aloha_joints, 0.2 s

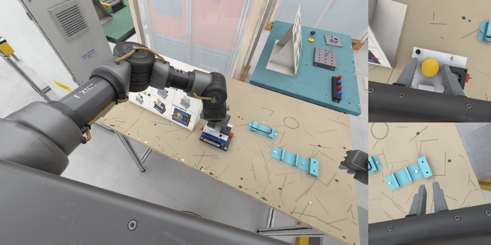R joints 102 70 -122 126 -64 -31 -16, 437 -462 1042, 35 -15 -92, -40 -92 0, 14. L joints 80 1 -107 83 -62 -31 -25, 570 -13 968, 41 -10 -91, -24 -97 0, 47. Torso joints 894. Base. Head 14 55. Camera 120 18 1579, 55 14 -82, 25 -97 0
[1.401, 0.020, -1.861, 1.453, -1.084, -0.539, -0.434, 0.43, 1.772, 1.228, -2.135, 2.201, -1.118, -0.545, -0.277, 0.13, 0.894, 0.000, 0.000, 0.000, 0.251, 0.961]

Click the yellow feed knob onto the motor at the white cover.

[1.453, 0.044, -1.824, 1.528, -1.156, -0.519, -0.375, 0.43, 1.772, 1.229, -2.136, 2.203, -1.118, -0.546, -0.276, 0.13, 0.894, 0.000, 0.000, 0.000, 0.252, 0.961]
